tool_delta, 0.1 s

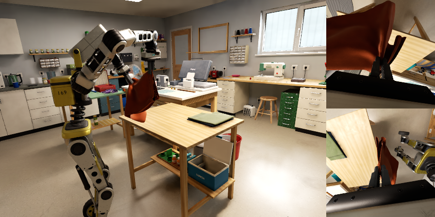R -80 99 1185, -8 98 17, -77 4 -63, 7. L -237 175 1345, 45 87 21, -63 13 77, 7. Base. Camera 549, -1 27 96, 100 5 0

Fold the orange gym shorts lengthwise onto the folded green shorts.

R504505517498498500501 L512503509498503501499
